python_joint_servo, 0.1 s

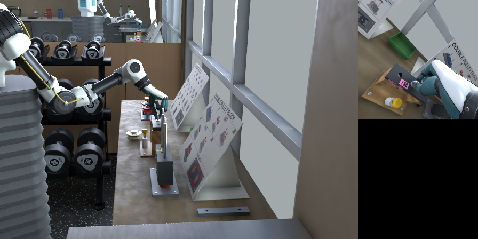R joints 29 -2 82 -27 -81 24, 563 -290 149, -8 -15 -99, 87 -49 0, 0, tips 16 41 124, 18 50 124, 6 43 68, -10 41 61, -21 40 55. Torso joints 447. Base. Camera -356 -1697 661, 56 77 -30, 81 -58 2
arm.servo_j([0.499, -0.038, 1.428, -0.469, -1.416, 0.414])
arm.gripper.move(0.000)
arm.move_thumb(0.016, 0.041, 0.124)
arm.move_index(0.018, 0.050, 0.124)
arm.move_middle(0.006, 0.043, 0.068)
arm.move_ring(-0.010, 0.041, 0.061)
arm.move_little(-0.021, 0.040, 0.055)
torso.move(0.447)
base.move(0.000, 0.000, 0.000)

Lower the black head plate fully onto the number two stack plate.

arm.servo_j([0.502, -0.036, 1.424, -0.467, -1.415, 0.414])
arm.move_thumb(0.017, 0.060, 0.117)
arm.move_index(0.019, 0.037, 0.118)
arm.move_middle(0.006, 0.044, 0.068)
arm.move_ring(-0.010, 0.041, 0.060)
arm.move_little(-0.021, 0.040, 0.054)
